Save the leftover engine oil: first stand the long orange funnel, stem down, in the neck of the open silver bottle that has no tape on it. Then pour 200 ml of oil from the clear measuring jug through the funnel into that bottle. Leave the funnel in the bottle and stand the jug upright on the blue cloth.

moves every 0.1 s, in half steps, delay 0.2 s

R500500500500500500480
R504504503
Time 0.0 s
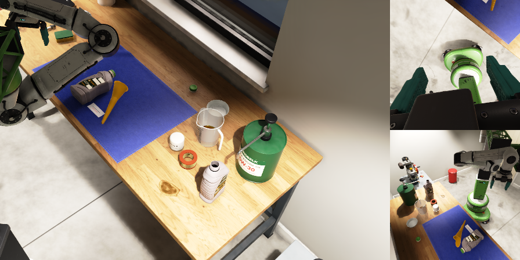C551 R367753553500600500600500495094e442718518

R507512507e505498491
R518528515498502502500e511496479
R529544522e519514478
R540560532497504504500e524542485
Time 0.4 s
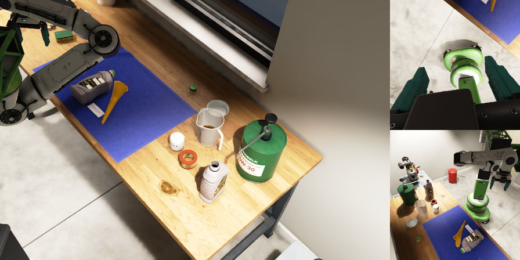C551 R368755554500600500600500495086e442718517

R547572539495504505500e526554487
R551578543495504505500e523534479
R553580543497504504500e519530480
R555580542497504504500
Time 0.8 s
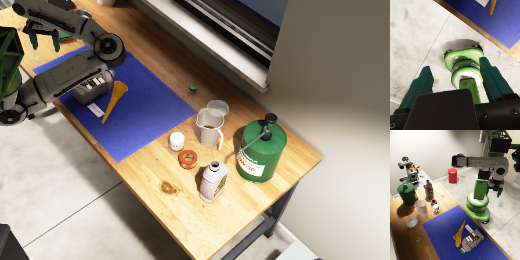C551 R377768561496600496600503492074e447725514

R555582544497504504500
R555582544496504503500
R553582541496504501500
R555580540494506501500
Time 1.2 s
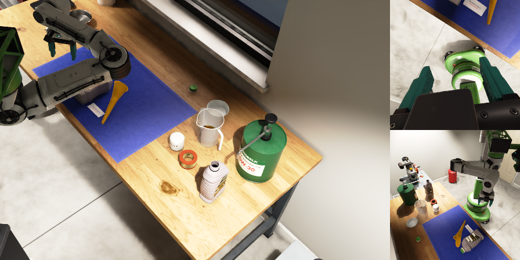C551 R389785570493600493599506489074e451735511

R556580538494506499500e502540502
R558582536494508497500
R558582536494508497500
R558580536492506499500
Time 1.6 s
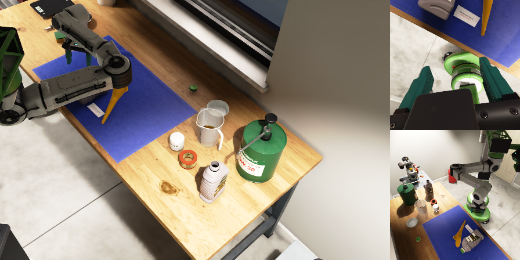C551 R400803578492599489599506485074e452746512

R558580538492506497500
R558582538494508497500
R557582540496508497500e483536524
R559580540496506497500e478534531
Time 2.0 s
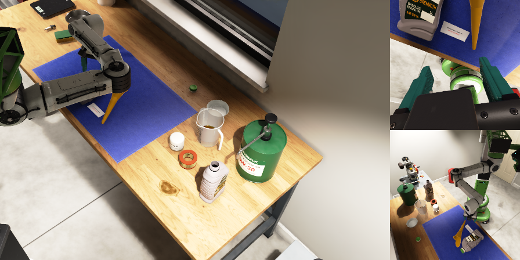C551 R413820586493598483598504480074e450755515

R557580542497506496500e473534533
R554576537497506496500e469548534
R548564533498506498500
R535548525498504498500
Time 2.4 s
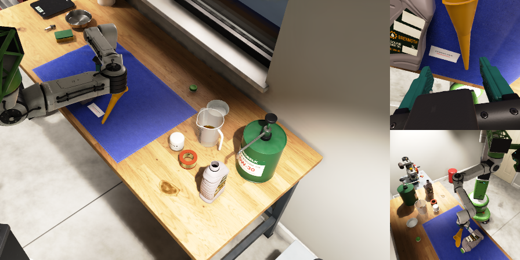C551 R425837594493598480597502475074e445763521

R524532517
R511516511500502498500
R505504505
hold
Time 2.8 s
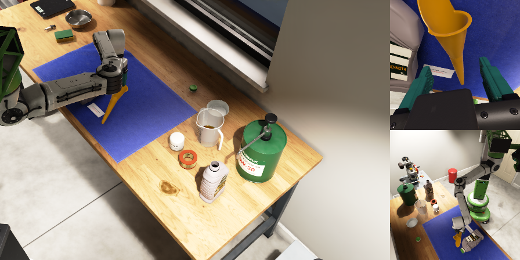C551 R432847599494597478596500472074e439771527

hold
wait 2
R498510498
R497524496
R495544493500502500500
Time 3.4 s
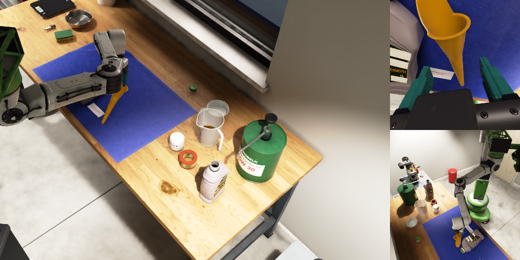C551 R432847599494598479596500472074e439771527

R493556491
R493562491
R495562491e488528500
R497556494
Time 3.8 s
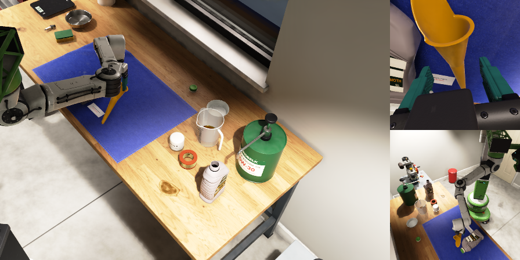C551 R431855598494598479596500471074e438776527

R499548494
R499536496
R498524498
hold
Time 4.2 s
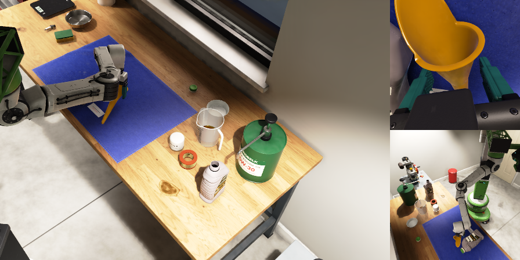C551 R430867596494598479596500471074e435782527

R500504498
hold
hold
hold
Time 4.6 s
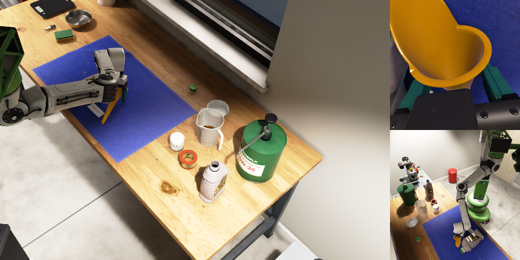C551 R430871596494598479596500471074e434783527

R500498500500502500494
hold
hold
hold
R500500500500500500494
